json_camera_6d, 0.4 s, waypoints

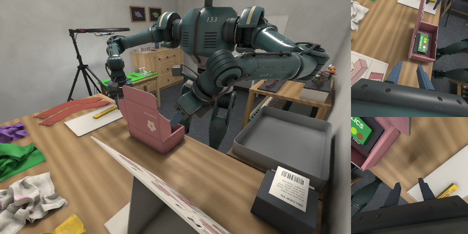R -259 -56 811, 2 86 51, -94 19 -27, 47. L 11 7 495, -44 53 73, 62 -40 67, 40. Base. Camera 450, -2 -86 -51
{"right": {"position": [-0.259, -0.056, 0.811], "rotation": [0.331, 0.470, -0.818, -0.943, 0.188, -0.274], "gripper": 0.047}, "left": {"position": [0.011, 0.007, 0.495], "rotation": [-0.649, -0.745, 0.151, 0.621, -0.405, 0.672], "gripper": 0.040}, "base": [0.000, 0.000, 0.000]}

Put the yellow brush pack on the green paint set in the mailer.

{"right": {"position": [-0.351, -0.067, 0.869], "rotation": [-0.201, 0.499, -0.843, -0.979, -0.087, 0.182], "gripper": 0.047}, "left": {"position": [0.011, 0.007, 0.495], "rotation": [-0.649, -0.745, 0.151, 0.621, -0.405, 0.672], "gripper": 0.040}, "base": [0.000, 0.000, 0.000]}
